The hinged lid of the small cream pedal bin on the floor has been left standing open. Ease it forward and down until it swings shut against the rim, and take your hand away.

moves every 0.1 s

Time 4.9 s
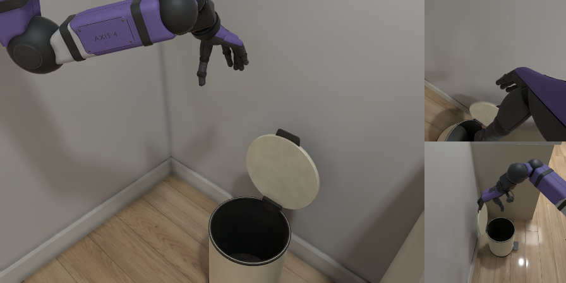C539 R504595438500600501566500575093t515490622i521603619m504605623r487605619l472601598e424559393

Rt500501500i500499500m500499500r500499500
R504498499501500499500t500509500i500492502m500491500r500491500l500494503
R510494498502501498500t500505501i500498501m500499500r500494500l500496502
R520488495504503495500t501520502i500491503m500495501r500495500l500496502
R529483493507504493500t500504500i500498501m500495500r500496500l500498501
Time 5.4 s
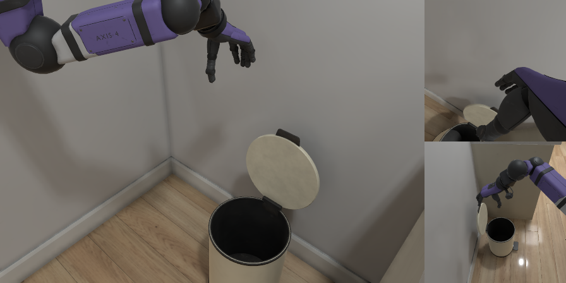C539 R511591437505600505568493573081t515503624i521597621m504600623r488598620l472597601e425559393

R535480492509504491500t500500499i500497501m500496500r500496500l500496502
R540478491509505490500t500497498i500498500m500497499r500496500l500499500
R542478490509506490500t500501500i500497501l500499501
R543480490510506489500t501521499i500489502m500495500l500499501
R542481491510505489500t499500500i500499500m500498500l501497501
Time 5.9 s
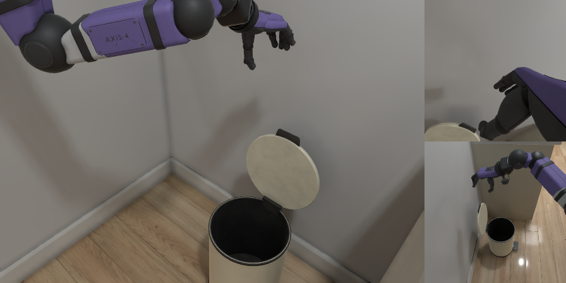C539 R533580433523595521571468563066t516511623i521589623m504594623r488594620l472594602e431557390

R538483492509505490500t500496499l500499500
R532486493507504492500i500505499
R523491495505503494500l500499500
R513495497503502496500l501498501
hold
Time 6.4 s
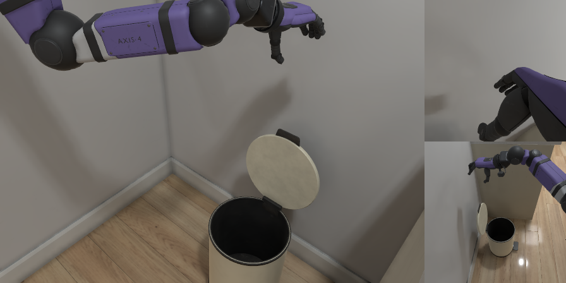C539 R546574431535589529570455555077t515502622i521593622m504594623r488594620l472592603e437556389

R500500500
Rl500501500
hold
R500502500l499502499
R500506500e499506500
R500511500e499512500
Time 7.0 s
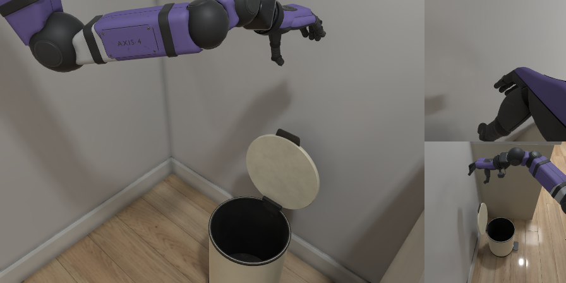C539 R547576431535589528570455555077t515502622i521593622m504594623r488594620l472593603e436556389

R500515500e500517500
R500519500e499520500
R500524500e498522500
R500528500e498522500
R500525500e498522500
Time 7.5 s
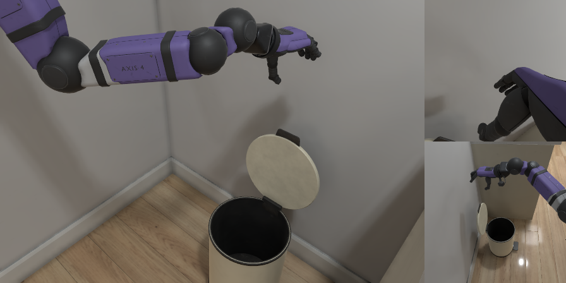C539 R546588431535589529570455555077t515502622i521593622m504594623r488594620l472593603e436567389

R500521500e499522500
R500520500e500522500
R500521500e500522500
R500522500e500522500
R500522500e499522500
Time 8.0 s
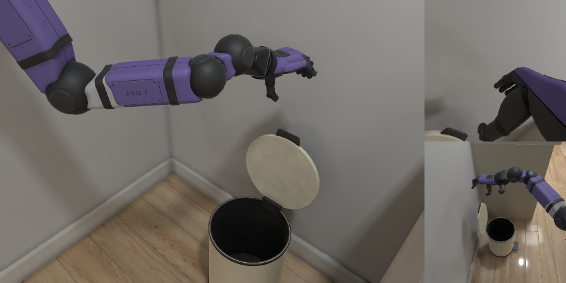C539 R546600431535589528570455555077t515502622i521593622m504594623r488594620l472593603e436579389

R500522500e499522500
R500522500e499522500
R500522500e499522500
R500522500e500521500
R500520500e500521500
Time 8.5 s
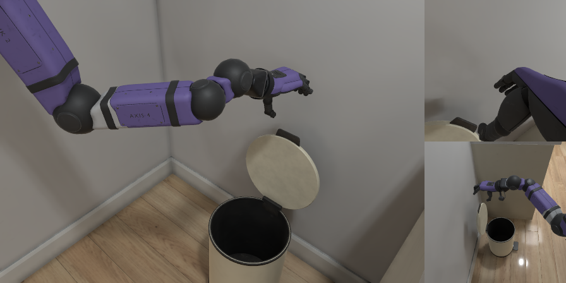C539 R546612431535589529570455555077t515502622i521593622m504594623r488594620l472593603e436590389

R500520500e500521500
R500520500e500521500
R500521500e500521500
R500521500e500521500
R500521500e500521500
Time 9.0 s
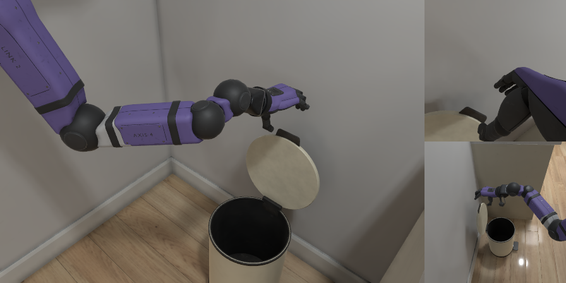C539 R546623431535589529570455555077t515502622i521593622m504594623r488594620l472593603e436601389

R500519500e500521500
R500516500e501521500
R501511500e502516500
Re501508500
R500501500
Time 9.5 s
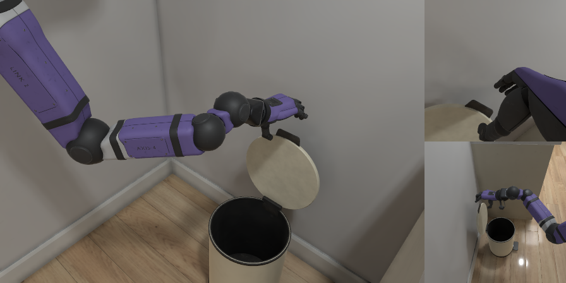C539 R547628431535589529570455555077t515502622i521593622m504594623r488594620l472593603e436610389

hold
hold
hold
R504508503
R507516507
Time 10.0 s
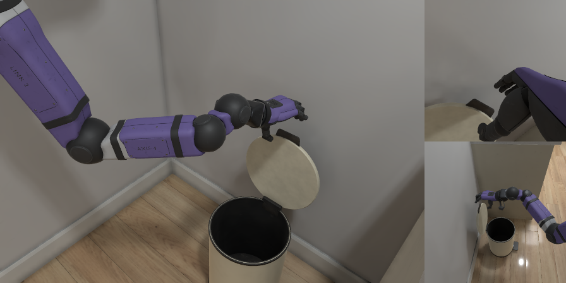C539 R547631431535589529570455555077t515502622i521593622m504594623r488594620l472593603e436610389

R508524509
R507530508501501499500
R504531504
R500530500500501500500
R495525495
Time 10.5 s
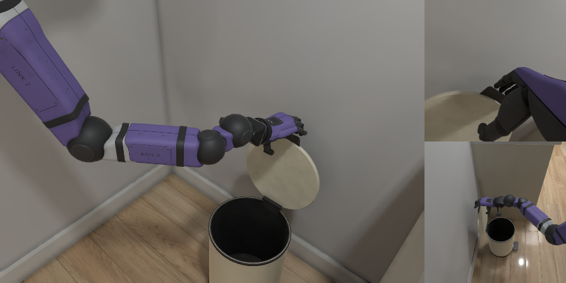C539 R550646434535589529571454554077t515502622i521593622m504594623r488594620l472593603e436610391

R491520491
R486512486
R483507481500501500500
R479504477500503499500
R475504474501505499500
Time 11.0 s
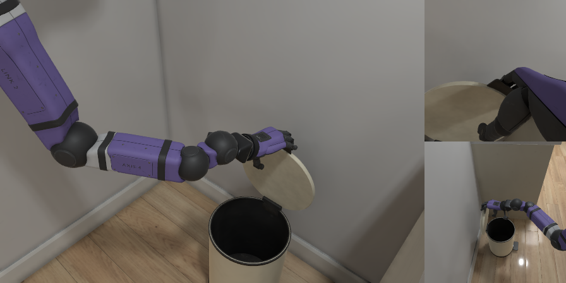C539 R541650424538588528572453552077t515502622i521594622m504594623r488594620l472594602e428613390

R472505471502506498500i500499500
R471508469502507498500
R472514468501509497500
R474519468501510497500
R476525469502510497500m500499500
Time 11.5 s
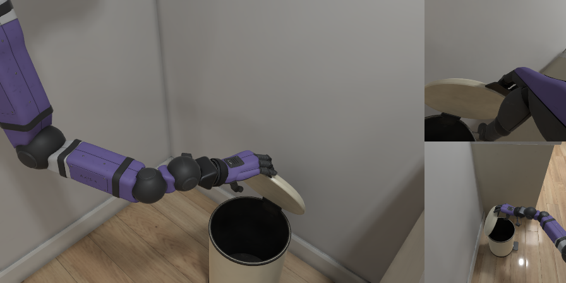C539 R527657407546586524576448539077t515502622i521593622m504594623r488594620l472594602e409616391

R480530470502511497500
R483535473501511497500
R484537476501511496500
R485539477501511496500
R486540480501510497500
